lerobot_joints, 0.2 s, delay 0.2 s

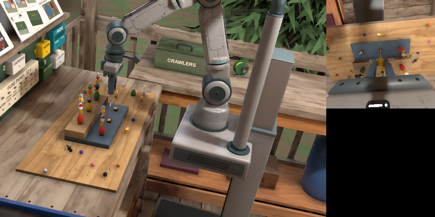R joints -10 11 16 115 -3 55 22, 437 170 179, -1 0 -100, -9 100 0, 22. Torso joints 518. Base. Camera -1 1448 865, 16 -86 -48, -96 -25 14
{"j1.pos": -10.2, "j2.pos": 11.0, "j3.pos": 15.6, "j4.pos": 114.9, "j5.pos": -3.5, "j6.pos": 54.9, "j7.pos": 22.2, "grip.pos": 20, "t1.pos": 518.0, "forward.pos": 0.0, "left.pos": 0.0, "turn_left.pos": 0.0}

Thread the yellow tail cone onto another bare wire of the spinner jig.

{"j1.pos": -10.3, "j2.pos": 11.6, "j3.pos": 15.5, "j4.pos": 115.3, "j5.pos": -3.7, "j6.pos": 53.8, "j7.pos": 22.4, "grip.pos": 0, "t1.pos": 518.0, "forward.pos": 0.0, "left.pos": 0.0, "turn_left.pos": 0.0}
